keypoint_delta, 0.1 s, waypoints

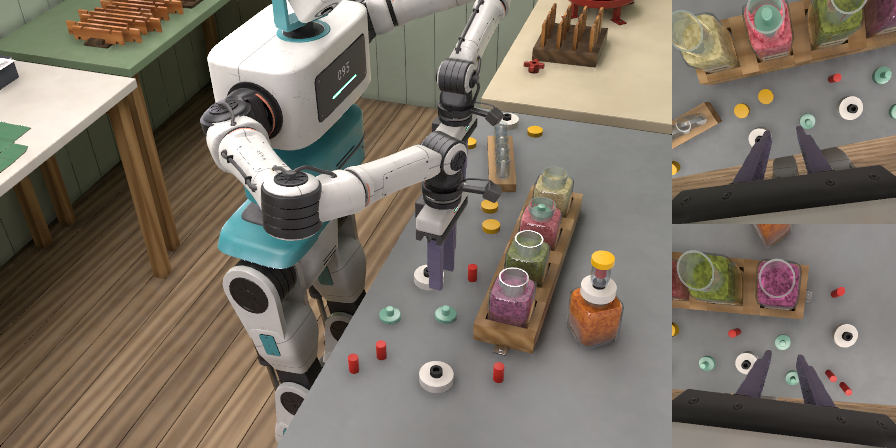R 117 985 1126, -1 100 0, -46 -1 -89, 46. L 171 985 1390, 0 100 0, -46 0 -89, 46. Base. Camera 1096, -5 61 79, 100 8 0

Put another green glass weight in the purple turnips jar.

R506551499500499499504501507 L500501500501500501501500501 B500500500
